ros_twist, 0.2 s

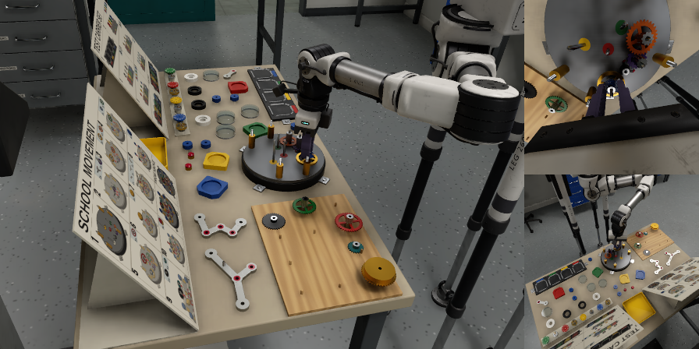R 574 -12 67, -1 -1 -100, -54 -84 1, 22. Base. Camera 926 861 702, -21 -77 -61, -97 24 4

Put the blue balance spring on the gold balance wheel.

twist: {linear: {x: -0.002, y: 0.002, z: -0.002}, angular: {x: 0.00, y: 0.00, z: 0.00}}
gripper: {position: 0.022}
cmd_vel: {linear: {x: 0.000, y: 0.000}, angular: {z: 0.00}}
